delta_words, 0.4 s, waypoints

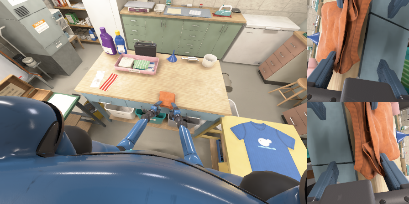R 170 825 450, -20 41 89, 9 -90 43, 80. L 61 826 471, 54 41 74, -9 90 -43, 81. Base. Camera 803, 0 85 53, 100 0 0

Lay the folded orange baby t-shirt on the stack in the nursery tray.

R right 2 down 1 away 11 tipaway 0 close 1 L right 2 down 1 away 11 tipaway 0 close 1
